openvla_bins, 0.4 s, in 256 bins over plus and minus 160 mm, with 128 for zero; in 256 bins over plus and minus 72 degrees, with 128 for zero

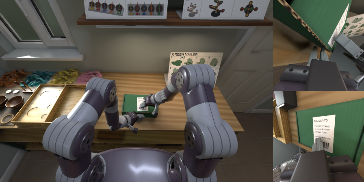R 41 101 774, -56 36 75, 83 19 53, 0. L 34 179 764, 71 2 71, 47 -76 -45, 14. Base. Head 0 50. Camera 749, 0 -64 -77

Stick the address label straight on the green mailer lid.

128 136 121 128 128 128 0 128 128 128 128 128 128 39 128 128 128 128 128
